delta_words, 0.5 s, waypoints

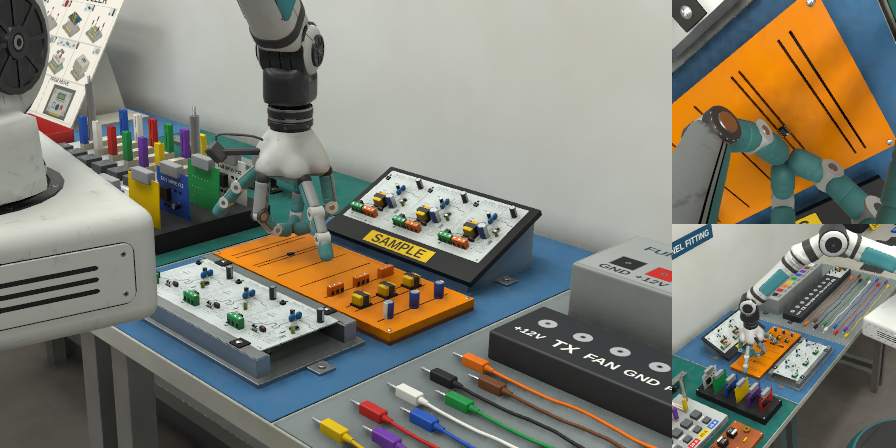R -57 458 1257, 0 100 0, 74 0 68, 4, tips 0 -8 132, 112 -36 129, 7 8 133, -7 8 132, -111 -36 130. Base. Camera 488, 0 33 94, 100 -1 0

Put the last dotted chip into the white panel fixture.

R down 10 open 19t500488501i501500500m504507500r496508500l498500500
